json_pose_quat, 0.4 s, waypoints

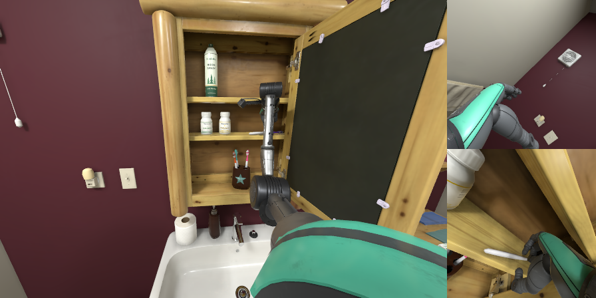R 337 -723 592, -3 -34 -94, 53 -80 27, 18, tips 16 22 107, 18 66 105, 6 44 73, -10 40 65, -21 39 59. L 519 330 581, 45 -89 -8, -89 -45 -8, 96, tips 15 12 123, 21 -106 124, 4 -106 125, -13 -107 122, -28 -104 102. Camera 62 -72 688, 61 -75 -26, -77 -63 0
{"right": {"position": [0.337, -0.723, 0.592], "rotation": [0.160, 0.947, 0.271, -0.063], "gripper": 0.018, "thumb": [0.016, 0.022, 0.107], "index": [0.018, 0.066, 0.105], "middle": [0.006, 0.044, 0.073], "ring": [-0.010, 0.040, 0.065], "little": [-0.021, 0.039, 0.059]}, "left": {"position": [0.519, 0.330, 0.581], "rotation": [0.330, 0.610, -0.408, 0.594], "gripper": 0.096, "thumb": [0.015, 0.012, 0.123], "index": [0.021, -0.106, 0.124], "middle": [0.004, -0.106, 0.125], "ring": [-0.013, -0.107, 0.122], "little": [-0.028, -0.104, 0.102]}}

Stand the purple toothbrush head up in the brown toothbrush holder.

{"right": {"position": [0.336, -0.754, 0.586], "rotation": [0.126, 0.898, 0.416, -0.072], "gripper": 0.019, "thumb": [0.017, 0.024, 0.106], "index": [0.017, 0.070, 0.108], "middle": [0.006, 0.043, 0.074], "ring": [-0.011, 0.040, 0.066], "little": [-0.021, 0.039, 0.060]}, "left": {"position": [0.519, 0.331, 0.581]}}
